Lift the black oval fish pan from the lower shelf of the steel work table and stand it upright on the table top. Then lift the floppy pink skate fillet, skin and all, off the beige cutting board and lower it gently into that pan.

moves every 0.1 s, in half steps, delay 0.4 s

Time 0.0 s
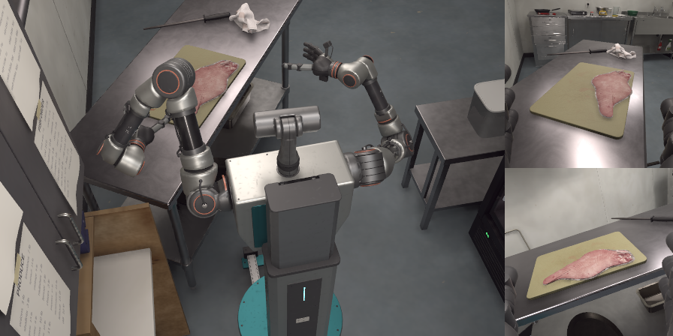C550 R526814650418507557557518580126t500425645i523574647m500574647r477574647e617877592 L395819586511507599599503489126t500576645i523426647m500426647r477426647e432746546

hold
L496494502499502506500
L490486503497508514500
L484478505496512522500
L479472506494516526500
L475468506491518529500
L476466504491518531500
L478464502489518529500
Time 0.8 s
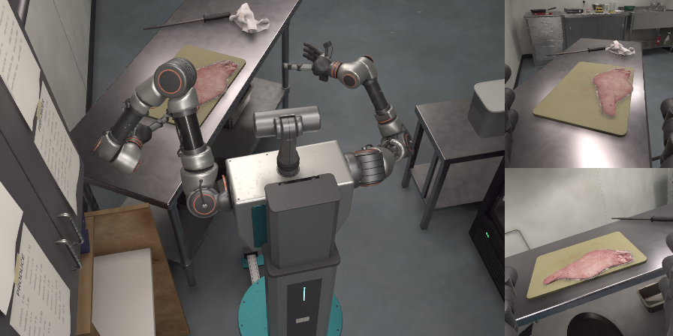C550 R526814650418507557557518580126t500425645i523574647m500574647r477574647e617877592 L393816587516510598598512483126t500576645i523426647m500426647r477426647e434746547

L478462500487516529500
L476462498485514529500
L476460494483514529500
L477456490481512528500
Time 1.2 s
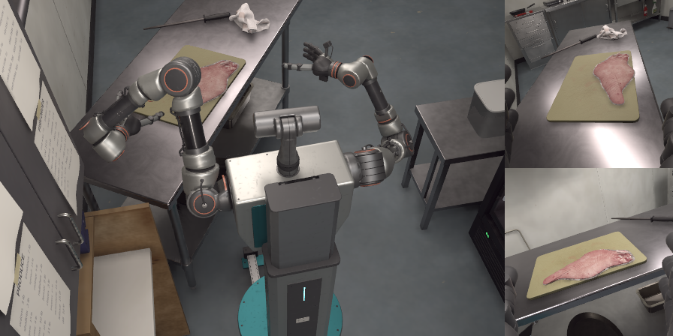C550 R526815650418507557557518580126t500425645i523574647m500574647r477574647e617877592 L388809588526522594589531468126t500576645i523426647m500426647r477426647e438746548

L477454488479510528500e520498498
L479452484477510528500e520498498
L478450482476506526500e520500500
L478448480474502526500
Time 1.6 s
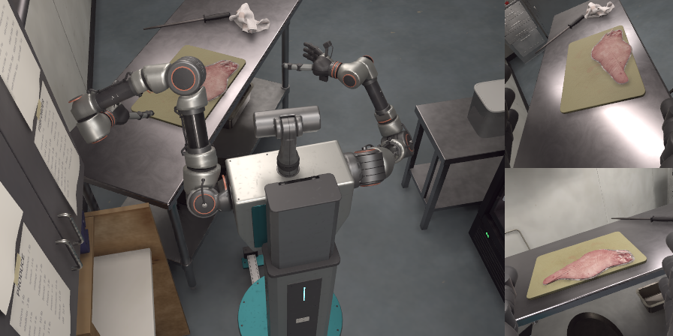C550 R526815650418507557557518580126t500425645i523574647m500574647r477574647e617877592 L382800586529540587577545454126t500576645i523426647m500426647r477426647e442747549

L480444476474500526500
L482442472474498524500
L483440468474494524500
L485438467474490524500
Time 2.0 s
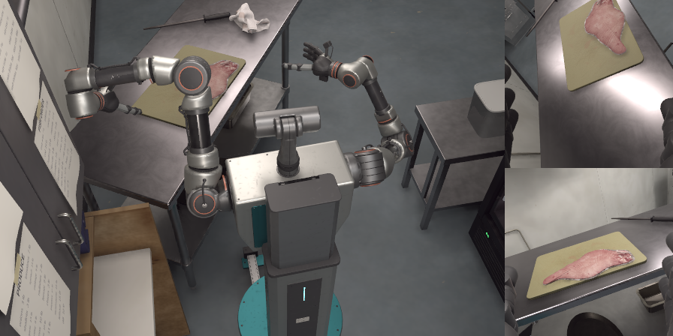C550 R526814650418507557557518580126t500425645i523574647m500574647r477574647e617877592 L377789582523561576564549441126t500576645i523426647m500426647r477426647e446747549

L487436467474488522500
L489436465476486522500e516500499
L491436461476482522500e516500497
L496432459478480522500e514502501
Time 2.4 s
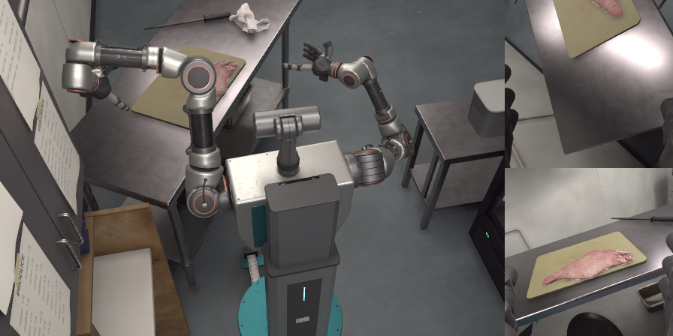C550 R526814650418507557557518580126t500425645i523574647m500574647r477574647e617877592 L373776574507578562558547434126t500576645i523426647m500426647r477426647e450747550

L500432460478478520500e512502503
L504432460480476520500
L506432458482476521500
L510432459484474521500
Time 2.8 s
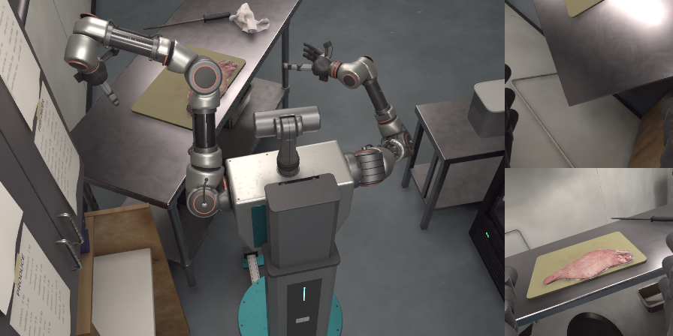C550 R526815650418507557557518580126t500425645i523574647m500574647r477574647e617877592 L371764567489587548559545432126t500576645i523426647m500426647r477426647e452747550

L514434459484472519500
L518434459486472519500
L520434460488472521500e510500497
L522434460490470521500e506502503
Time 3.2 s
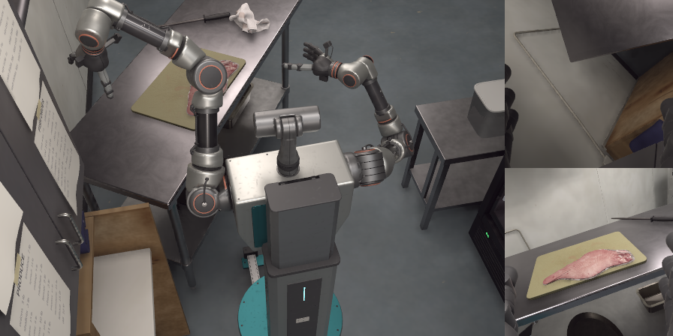C550 R526814650418507557557518580126t500425645i523574647m500574647r477574647e617877592 L372746556465589529564545438126t500576645i523426647m500426647r477426647e455748551

L526436460492470519500e495506510
L529440462492470519500
L531440463492470519500
L535440463494470520500
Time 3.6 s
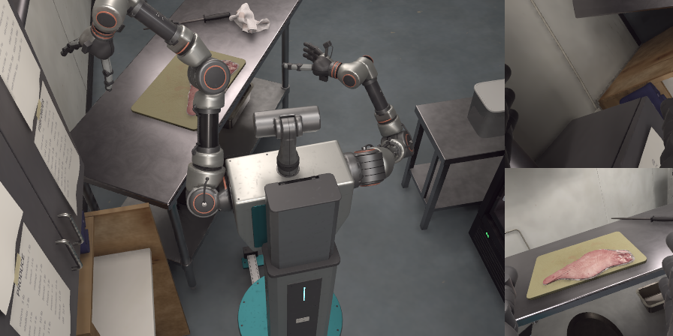C550 R526814650418507557557518580126t500425645i523574647m500574647r477574647e617877592 L376731546447584511570550449126t500576645i523426647m500426647r477426647e456748551

L538442461496470522500
L541444464498470522500
L543446466500470520500
L545448466500470522500e494500501
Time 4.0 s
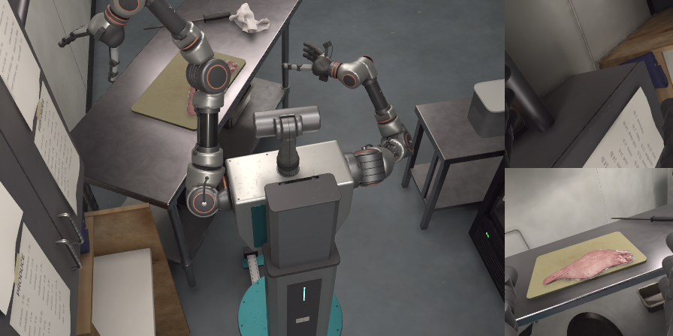C550 R526815650418507557557518580126t500425645i523574647m500574647r477574647e617877592 L383718538435575493572559463126t500576645i523426647m500426647r477426647e456749552

L547450466500470522500e492502503
L547454472500472520500e490500501
L544458474500472520500e492498499
L540466477500476518500
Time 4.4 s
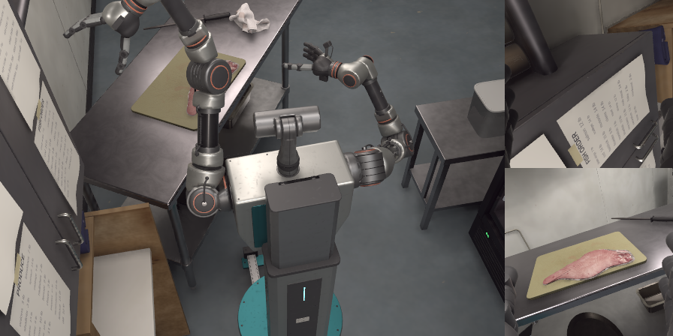C550 R526814650418507557557518580126t500425645i523574647m500574647r477574647e617877592 L392705529426564477568571479126t500576645i523426647m500426647r477426647e456749551

L532474483501484514500
L519484490501490508500
L508494495
L500500500
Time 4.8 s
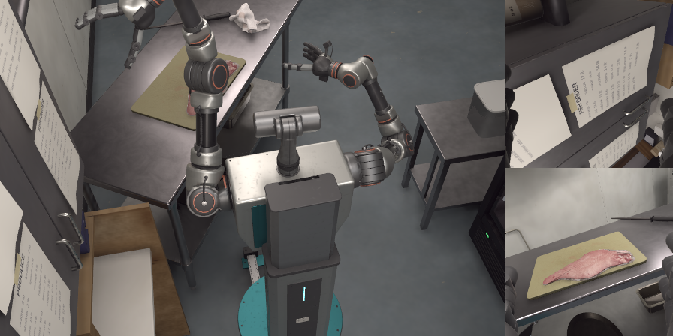C550 R526815650418507557557518580126t500425645i523574647m500574647r477574647e617877592 L402696523424552462559580492126t500576645i523426647m500426647r477426647e455748551

hold
hold
hold
B500500501
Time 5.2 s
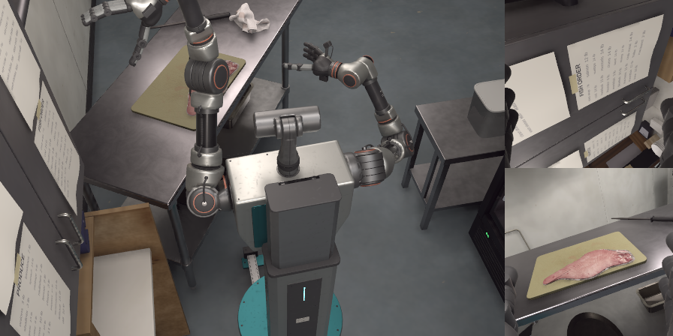C550 R526814650418507557557518580126t500425645i523574647m500574647r477574647e617877592 L405694521424550459556583495126t500576645i523426647m500426647r477426647e455748550

B499500506
B498500516
B496500528
B495500538
B494501547
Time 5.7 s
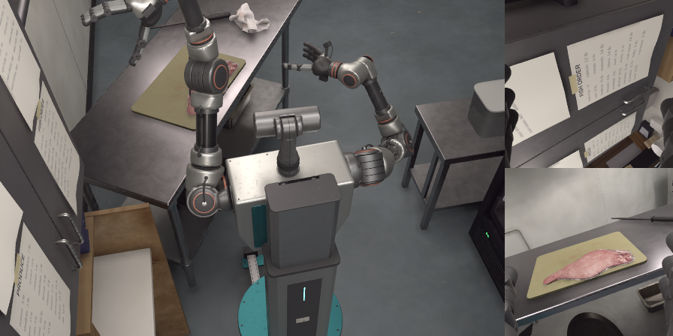C550 R525815650418507556557518580126t500425645i523574647m500574647r477574647e617877592 L404694521424550459556582496126t500576645i523426647m500426647r477426647e454748550

B493501556
B491501564
B491502569
B491502573
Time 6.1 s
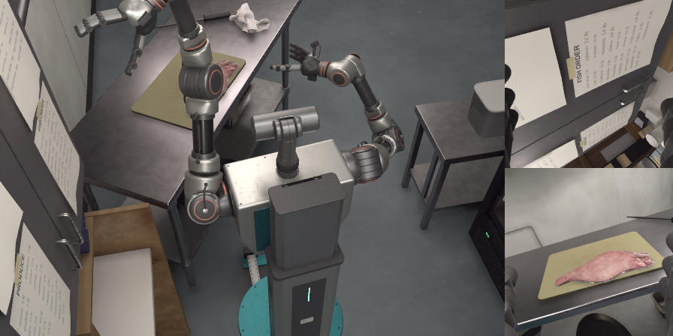C550 R509815649412507547547518586126t500425645i523574647m500574647r477574647e606877601 L403694507429550451556583502126t500576645i523426647m500426647r477426647e449748541

B490503577
B490504578
B491504578
B492504576
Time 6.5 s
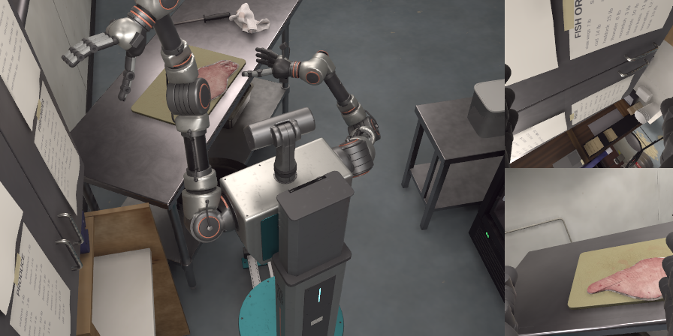C550 R477814640404507528529518594126t500425645i523574647m500574647r477574647e582877614 L403694479441550437555582514126t500576645i523426647m500426647r477426647e442748523

B492504573
B493505567
B494505561
B495504554
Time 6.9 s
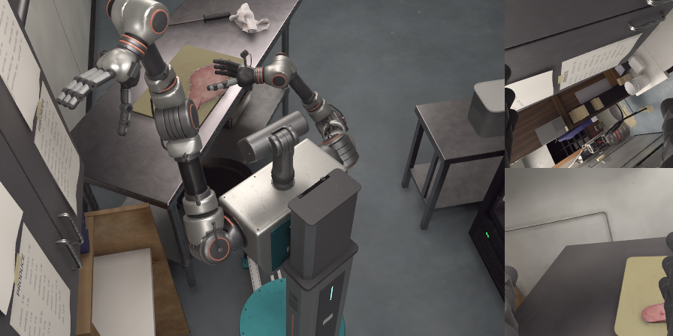C550 R447814625400507507508517598126t500425645i523574647m500574647r477574647e559877621 L408694452455550426551582525126t500576645i523426647m500426647r477426647e437748506

B497503545
B498502535
B498502525
B499501515
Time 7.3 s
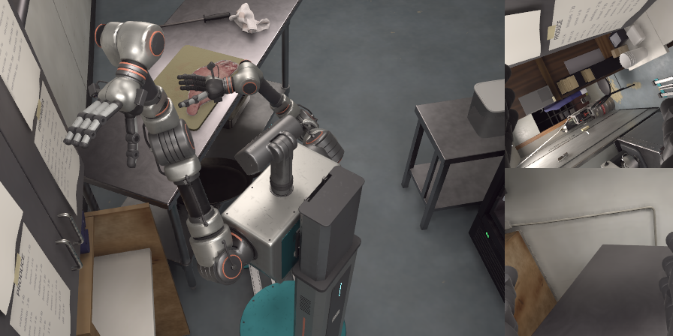C550 R419814603401507485486517598126t500425645i523574647m500574647r477574647e525877623 L419694426472550418544582535126t500576645i523426647m500426647r477426647e436748482

hold
hold
hold
hold
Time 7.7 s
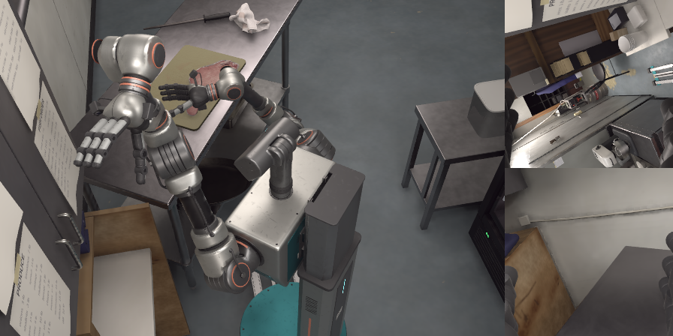C550 R410814594403507477479517596126t500425645i523574647m500574647r477574647e514877623 L424694417479550416541582539126t500576645i523426647m500426647r477426647e436748474

hold
R504514498497500510500t500501500i500499500m500499500r500499500
R510528499496500520500t500507500i500493500m500493500r500493500
R522536502494502526500t500512500i500488500m500488500r500488500
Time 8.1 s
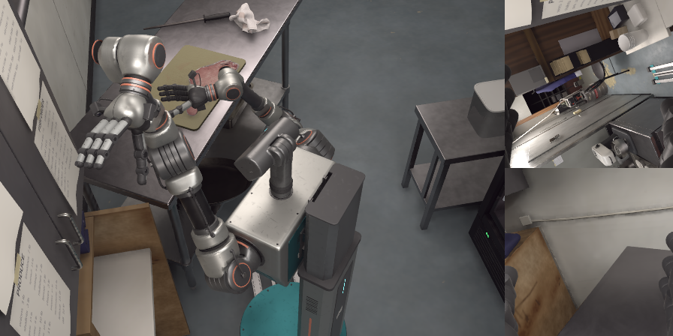C550 R410815594403507477479518596126t500425645i523574647m500574647r477574647e514877623 L424694418479550416541582539126t500576645i523426647m500426647r477426647e436748474

R534538503489504531500t500511500i500489500m500489500r500489500
R543536508487508533500t500509499i500490499m500490499r500490499
R551532515487512531500t500507499i500489499m500489499r500489499
R560526521485516529500t500506500i500489500m500489500r500489500
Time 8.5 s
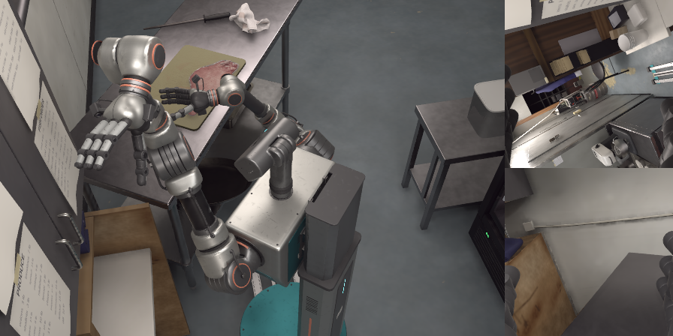C550 R411818594403497477477517596123t500429646i523569647m500569647r477569647e518883620 L424694418479550416541582539126t500576645i523426647m500426647r477426647e436748474

R566524530482518526500t500506500i500488500m500488500r500488500e566560413
R567522538478520524500t500507500i500487500m500487500r500487500
R566520544478522520500t500508500i500488500m500488500r500488500
R568520550476524516500t500509500i500495500m500495500r500495500
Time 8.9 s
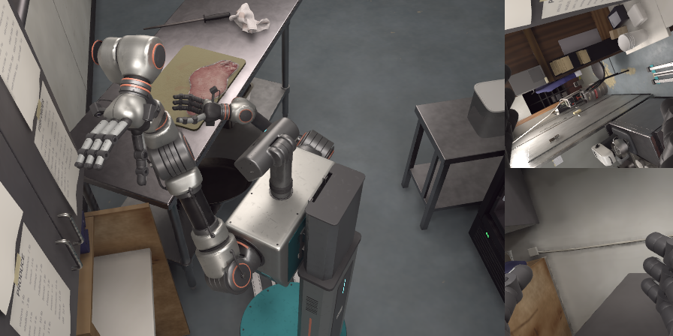C550 R423826597405470488481522596095t500440645i523553646m500553646r477553646e536903601 L424694418479550416541582539126t500576645i523426647m500426647r477426647e436748474

R567522556475524512500t500510500i500496500m500496500r500496500
R563526558473524510500t500510500
R561528562473524506500t500502500i500499500m500499500r500499500
R559532563472524502500t500507500i500494500m500494500r500494500
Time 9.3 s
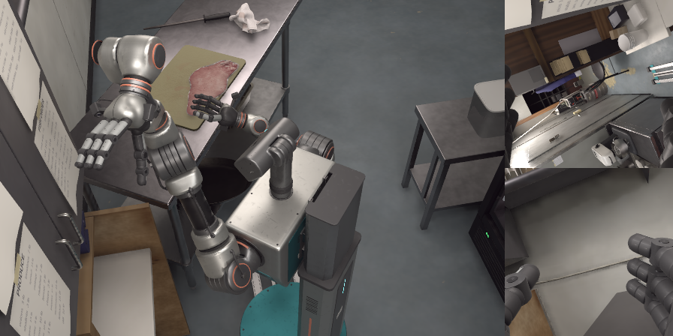C550 R439830608410456509492535593075t500448645i523540647m500540647r477540647e549912584 L424694418479550416541582539126t500576645i523426647m500426647r477426647e436748474

R557538563472522500500t500501499i500499500m500499500r500499500
R555544563470522497500t500504499
R553546561470522495500t500503500i500499500m500499500r500499500
R549550557470520493500t500514498i500494499m500494499r500494499
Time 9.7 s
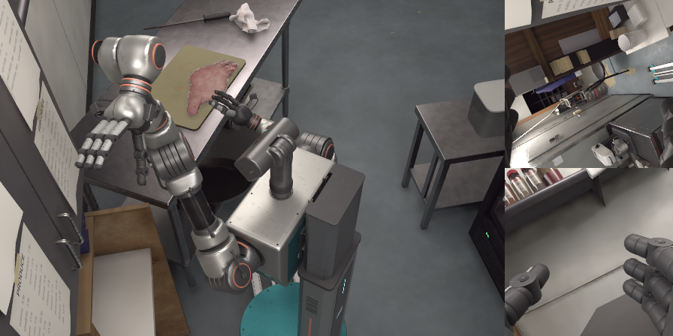C550 R453836621416457533506553584066t500455645i523538647m500538647r477538647e556915569 L424694418479550416541582539126t500576645i523426647m500426647r477426647e436748474

R547554554469518491500t500503500i500501500m500501500r500501500
R548558552469516489500
R546562548469516489500
R542566542467514489500
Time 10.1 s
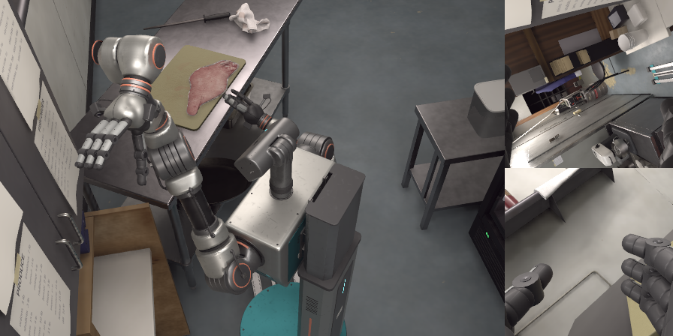C550 R465847635422469554520570569058t500460645i523536646m500536646r477536646e551919555 L424694418479550416541582539126t500576645i523426647m500426647r477426647e436748474

R541566538467512487500
R539568532467510487500
R536570525465508487500t500499500
R534572519465506487500
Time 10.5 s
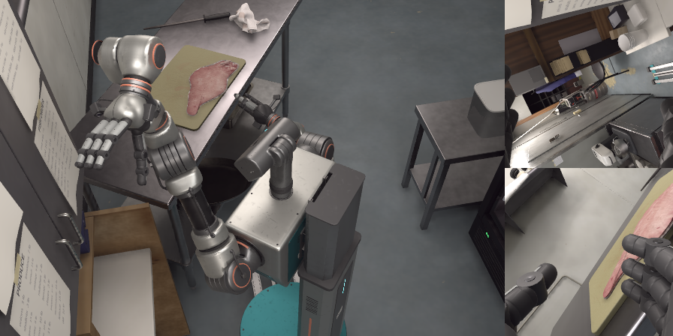C550 R475861646427490568532582547058t500461645i523538647m500538647r477538647e547920550 L424694418479550416541582539126t500576645i523426647m500426647r477426647e436748474

R533572513465506489500e502500500
R532572507465504489500e504498500
R528570502465502491500
R524568496465500491500
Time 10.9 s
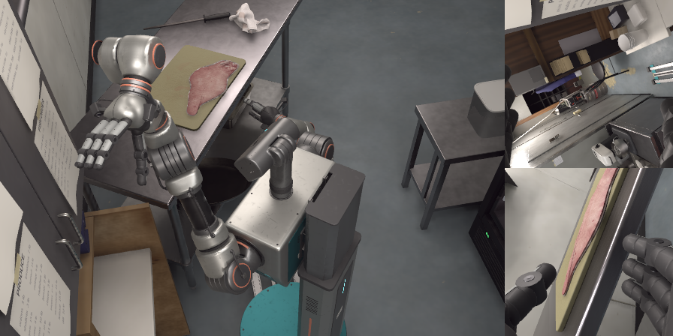C550 R483877652431514571543587523059t500461645i523538647m500538647r477538647e547920549 L424694418479550416541582539126t500576645i523426647m500426647r477426647e436748474

R523566490464498493500
R520562484464496495500
R516560479464496495500
R512554475466496495500e510498505
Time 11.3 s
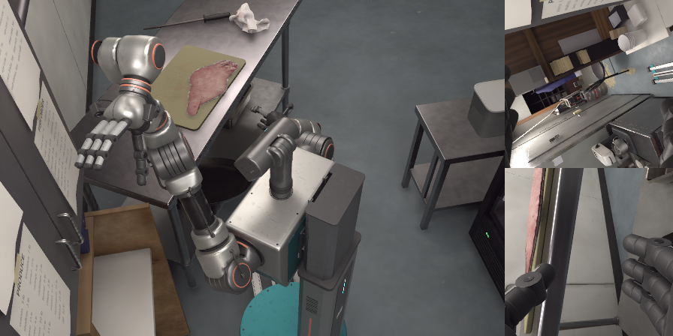C550 R490893652434538566549587499059t500461645i523538647m500538647r477538647e550919549 L424694418479550416541582539126t500576645i523426647m500426647r477426647e436748474

R510546475470496497500
R506534478476496500500
R504522482482496500500
R503512490490498499500
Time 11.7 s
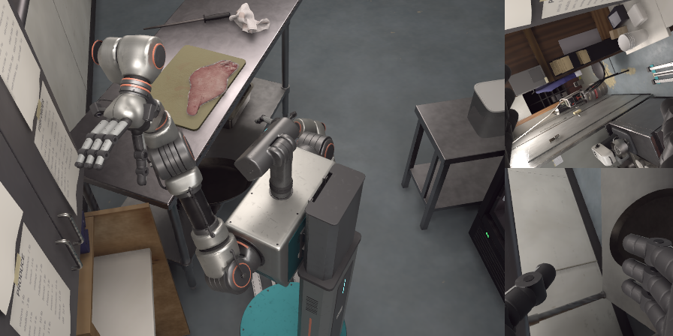C550 R493907648434555551552583478059t500461645i523538647m500538647r477538647e553918550 L424694418479550416541582539126t500576645i523426647m500426647r477426647e436748474

hold
hold
hold
R500502500 L500502500
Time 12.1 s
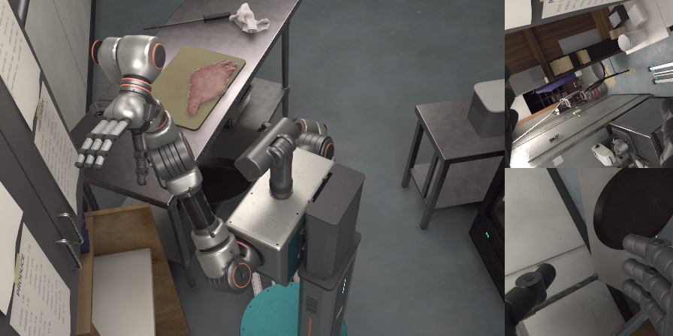C550 R494912644433562542552579468059t500461645i523538647m500538647r477538647e555918550 L424694418479550416541582539126t500576645i523426647m500426647r477426647e436748474

R500510500e496512500 L500510500e500510500
R500522500e496524502 L500522500e502522498
R500530500e500534502 L500532500e502532496
R500538500e500540500 L500540500e500540500
R500548500e500542496 L500548500e495548508
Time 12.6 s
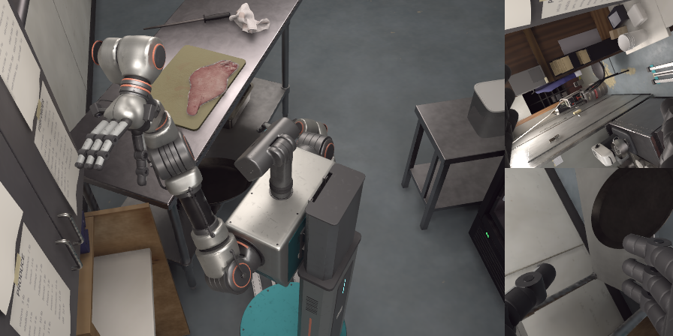C550 R494914644433562542553579468059t500461645i523538647m500538647r477538647e555919550 L424695417479550416541582539126t500576645i523426647m500426647r477426647e436749475

R500552502e500542496 L500550502e495550512
R500550500e500540496 L500548502e497546508
R500544500e500542498 L500544500e498544502
R500540500e500542500 L500542498e500542500
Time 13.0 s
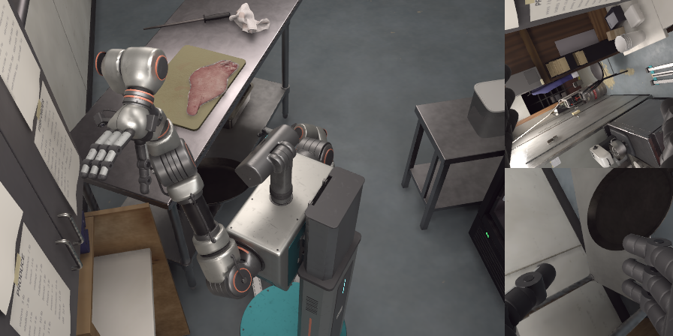C550 R494922644433562542553579468059t500461645i523538647m500538647r477538647e554927550 L424704417479550416541582539126t500576645i523426647m500426647r477426647e436758476

R500538500e500542502 L500538498e502538496
R500540500e500540500 L500538500e500538496
R500542500e500540500 L500542500e498542500
R500540500e500540502 L500540500e500540498
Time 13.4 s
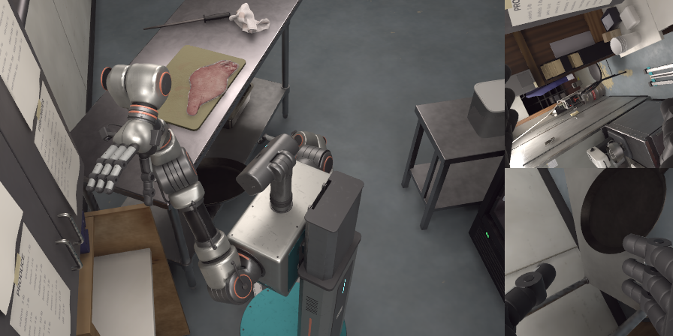C550 R494932644433562542553579468059t500461645i523538647m500538647r477538647e555937549 L424714418479550416541583539126t500576645i523426647m500426647r477426647e435768477

R500538500e500540502 L500538500e502540498
R500538500e500540500 L500540500e500540500
R500540500e500540500 L500540500e500540500
R500540500e500540500 L500540500e500540498
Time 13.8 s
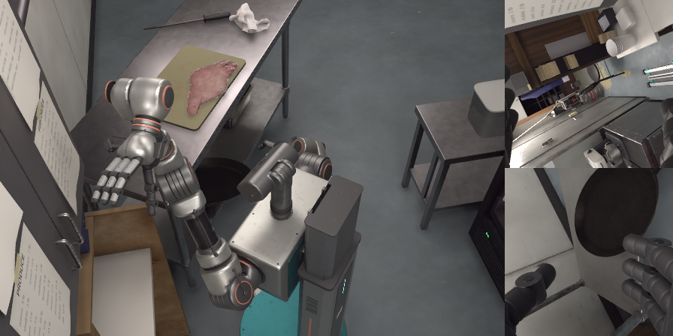C550 R494942644433562542553579468059t500461645i523538647m500538647r477538647e554946549 L424723418479550416541582539126t500576645i523426647m500426647r477426647e435777476

R500540500e500540500 L500540500e500540498
R500540500e500540500 L500540500e500540500
R500540500e500540500 L500540500e500540500
R500538500e500540500 L500538500e500538498
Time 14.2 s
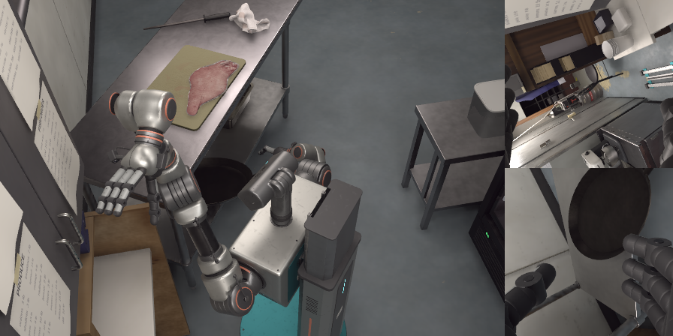C550 R494950644433562542553579468059t500461645i523538647m500538647r477538647e554954549 L424731418479550416541582539126t500576645i523426647m500426647r477426647e435785476

R500532500e500540504 L500534500e503534492
R500524500e501536508 L500524500e507526485
R500514500e501522506 L500512500e505514488
hold
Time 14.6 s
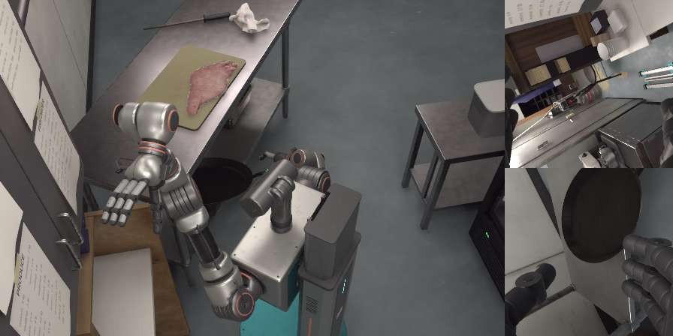C550 R494959644433562542553579468059t500461645i523538647m500538647r477538647e554963549 L424740418479550416541582539126t500576645i523426647m500426647r477426647e435794476

R500500500
hold
hold
hold
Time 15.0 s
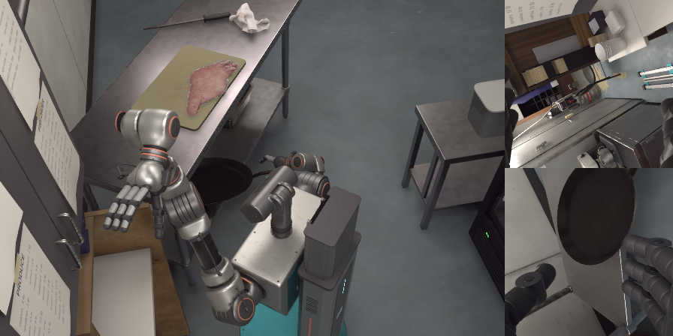C550 R494962644433562542553579468059t500461645i523538647m500538647r477538647e555968551 L424743418480550416541583539126t500576645i523426647m500426647r477426647e436798474

R496522502500498502500
R492544503502496504500
R488562505501494506500
R484576505501494506500e482504472
R481586506503494506500e478504474
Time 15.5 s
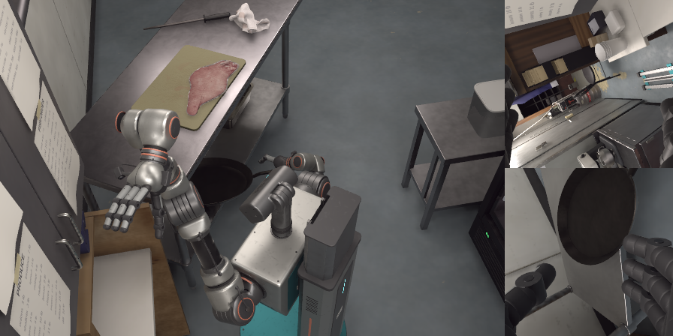C550 R494963644433562542552579468059t500461645i523538647m500538647r477538647e554968550 L424743418479550416541582539126t500576645i523426647m500426647r477426647e436798474

R481590506503494506500e480504480
R481592506503492506500e481504488
R481592506503492506500e480502496
R481588506503494506500e480502502
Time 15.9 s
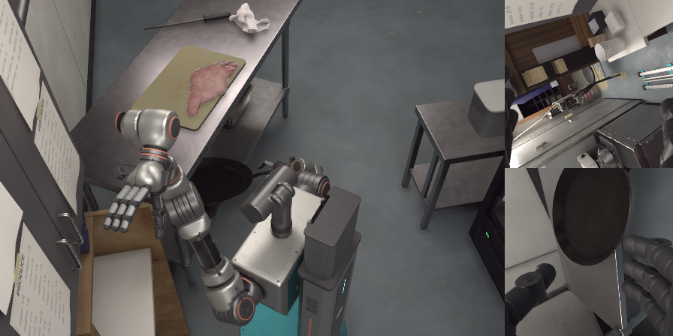C550 R491977645429558539550581471059t500461645i523538647m500538647r477538647e551969544 L424743418479550416541582539126t500576645i523426647m500426647r477426647e436798474

R483580507503494506500e479504508
R488566505504496504500e481504510
R490550503502496502500e485502511
R496528502
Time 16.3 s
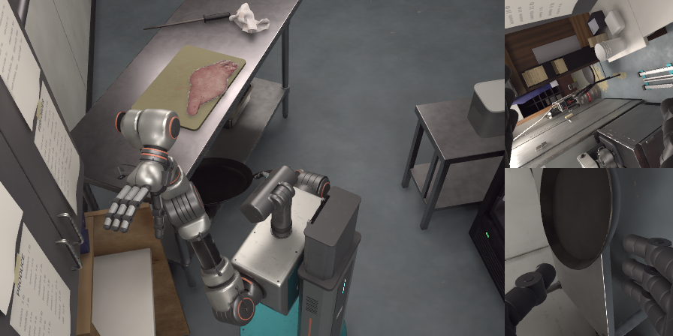C550 R487997646423553536548585476059t500461645i523538647m500538647r477538647e547969544 L424743418479550416541582539126t500576645i523426647m500426647r477426647e436798474

R500508502500500500500
hold
hold
R481514506
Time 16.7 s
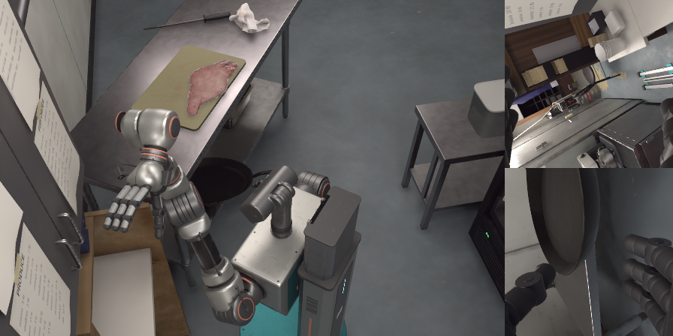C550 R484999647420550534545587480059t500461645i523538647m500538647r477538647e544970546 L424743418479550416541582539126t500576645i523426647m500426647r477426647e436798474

R463530515
R450538520502500502500
R446536521503500506500t500502500i500498500m500498500r500498500
R450532520503500508500t500504500
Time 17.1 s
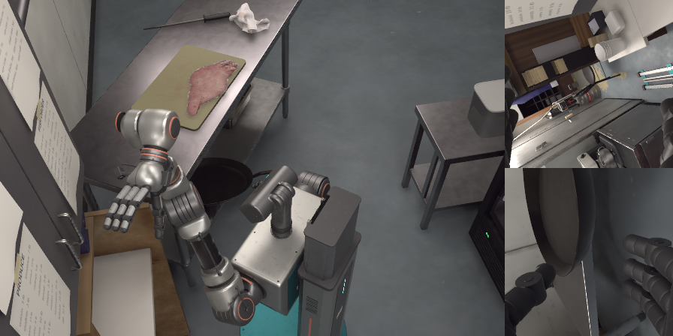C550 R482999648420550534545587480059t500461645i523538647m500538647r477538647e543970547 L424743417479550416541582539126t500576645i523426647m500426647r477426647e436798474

R456526518503500508500t500502500e454498524
R462520517505502510500t500504500i500498500m500498500r500498500e454496522
R469518513507502513500t500513498i500493499m500493499r500493499
R477516510507500515500t500504500i500495500m500495500r500495500
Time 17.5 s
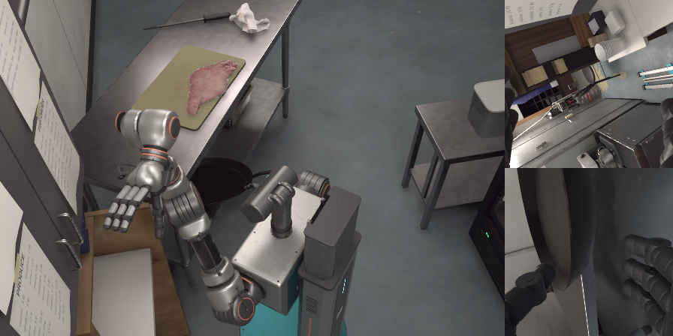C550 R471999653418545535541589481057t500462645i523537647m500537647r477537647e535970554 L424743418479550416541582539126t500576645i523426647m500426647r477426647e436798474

R481512508505500514500t500508499i500495500m500495500r500495500
R481510506505500512500t500499501i500499501m500499501r500499501
R485508507507500513500t500503500i500499500m500499500r500499500
R487506507507500513500t500509498i500495499m500495499r500495499
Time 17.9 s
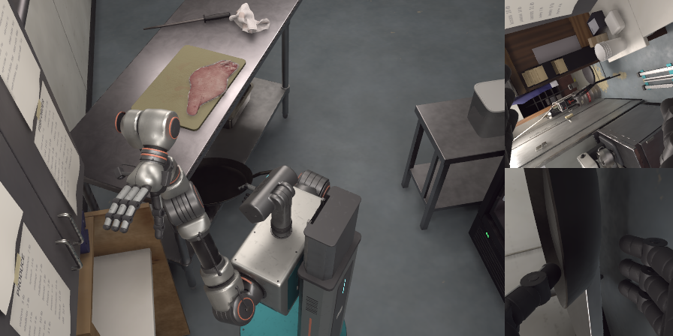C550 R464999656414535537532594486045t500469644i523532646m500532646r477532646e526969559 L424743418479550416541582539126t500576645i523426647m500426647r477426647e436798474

R487504507505502512500t500501500i500499500m500499500r500499500
R488504505505502514500t500506499i500496500m500496500r500496500
R488504503507500515500t500499502i500499501m500499501r500499501
R490504505505500512500t500501501i500499500m500499500r500499500
